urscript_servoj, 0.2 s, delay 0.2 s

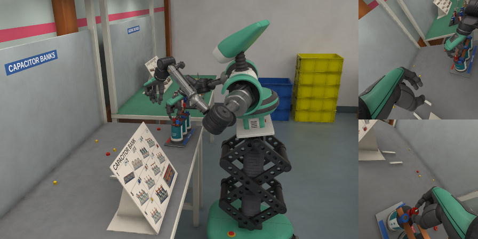R joints 72 30 -66 127 43 -92 57, 423 22 157, 0 1 -100, 91 42 1, 8, tips 15 30 125, 16 61 126, 7 44 70, -10 41 62, -21 40 56. L joints 75 75 -31 113 101 -88 -2, 448 277 334, 0 -1 -100, -76 65 0, 20, tips 15 -29 124, 24 -65 125, 6 -64 125, -10 -40 66, -21 -39 59. Torso joints 214. Base. Camera 84 1673 784, 17 -92 -36, -98 -17 -3
servoj([1.2645, 0.5315, -1.1539, 2.2104, 0.7589, -1.5972, 0.9999]) # right
rq_move(234) # right
set_thumb([0.015, 0.030, 0.125]) # right
set_index([0.016, 0.061, 0.126]) # right
set_middle([0.007, 0.044, 0.070]) # right
set_ring([-0.010, 0.041, 0.062]) # right
set_little([-0.021, 0.040, 0.056]) # right
servoj([1.3153, 1.3011, -0.5456, 1.9738, 1.7541, -1.5334, -0.0288]) # left
rq_move(201) # left
set_thumb([0.015, -0.029, 0.124]) # left
set_index([0.024, -0.065, 0.125]) # left
set_middle([0.006, -0.064, 0.125]) # left
set_ring([-0.010, -0.040, 0.066]) # left
set_little([-0.021, -0.039, 0.059]) # left
set_torso([0.214])
set_base([0.000, 0.000, 0.0000])

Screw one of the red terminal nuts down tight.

servoj([1.2648, 0.5308, -1.1538, 2.2104, 0.7597, -1.5981, 1.0007]) # right
rq_move(219) # right
set_thumb([0.009, 0.027, 0.125]) # right
set_index([0.022, 0.066, 0.126]) # right
set_middle([0.007, 0.044, 0.069]) # right
rq_move(202) # left
set_base([0.000, 0.000, -0.0003])
